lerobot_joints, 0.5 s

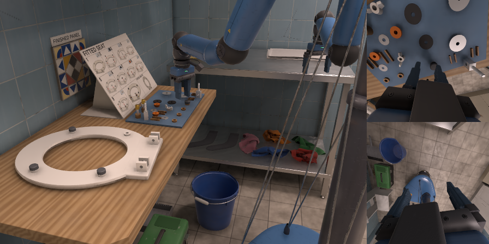R joints 50 -8 118 0 -110 -15, 270 -443 112, 0 0 -100, -57 -82 0, 94. L joints -12 23 69 0 -92 12, 564 113 58, 0 0 -100, 0 -100 0, 38. Torso joints 831. Base. Camera -369 936 509, 68 -60 -42, -67 -74 -2
{"right_j1.pos": 50.0, "right_j2.pos": -8.3, "right_j3.pos": 118.4, "right_j4.pos": 0.0, "right_j5.pos": -110.0, "right_j6.pos": -15.4, "right_grip.pos": 100, "left_j1.pos": -12.0, "left_j2.pos": 23.0, "left_j3.pos": 69.2, "left_j4.pos": -0.2, "left_j5.pos": -92.3, "left_j6.pos": 11.8, "left_grip.pos": 41, "t1.pos": 831.0, "forward.pos": 0.0, "left.pos": 0.0, "turn_left.pos": 0.0}

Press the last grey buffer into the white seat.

{"right_j1.pos": 50.1, "right_j2.pos": -8.3, "right_j3.pos": 118.4, "right_j4.pos": 0.0, "right_j5.pos": -110.0, "right_j6.pos": -15.5, "right_grip.pos": 100, "left_j1.pos": -14.0, "left_j2.pos": 23.8, "left_j3.pos": 67.1, "left_j4.pos": 0.1, "left_j5.pos": -90.8, "left_j6.pos": 13.8, "left_grip.pos": 41, "t1.pos": 831.0, "forward.pos": -0.1, "left.pos": -0.1, "turn_left.pos": 0.0}
